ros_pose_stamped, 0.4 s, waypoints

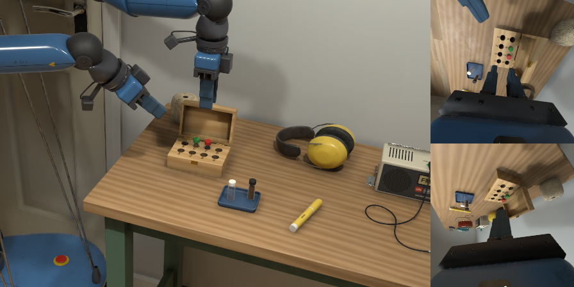R 452 3 157, 53 46 -71, -66 75 0, 0. L 547 63 177, 0 0 -100, -6 100 0, 24. Camera 892 -1110 808, -22 82 -52, 95 30 7
right_pose: {position: {x: 0.4520, y: 0.0028, z: 0.1573}, orientation: {x: -0.325, y: 0.865, z: 0.133, w: 0.358}}
right_gripper: {position: 0.0000}
left_pose: {position: {x: 0.5470, y: 0.0627, z: 0.1770}, orientation: {x: -0.028, y: 1.000, z: 0.002, w: 0.002}}
left_gripper: {position: 0.0236}

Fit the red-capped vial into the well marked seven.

right_pose: {position: {x: 0.4510, y: 0.0013, z: 0.1630}, orientation: {x: -0.325, y: 0.865, z: 0.134, w: 0.358}}
left_pose: {position: {x: 0.5478, y: 0.0618, z: 0.1815}, orientation: {x: -0.028, y: 1.000, z: 0.002, w: 0.001}}
